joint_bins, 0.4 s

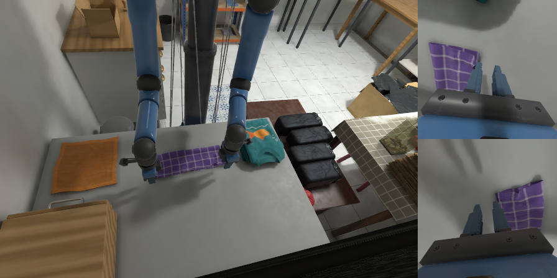R joints -10 19 76 0 -95 -97, 547 -139 68, 0 -1 -100, -96 -28 0, 25. L joints -6 1 100 0 -101 -66, 442 179 69, 0 0 -100, 95 32 0, 24. Torso joints 747. Base. Camera 921 42 900, -59 5 -81, -6 99 10

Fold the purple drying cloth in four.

131 121 142 129 124 144 67 123 130 131 128 123 118 66 128 128 128 128
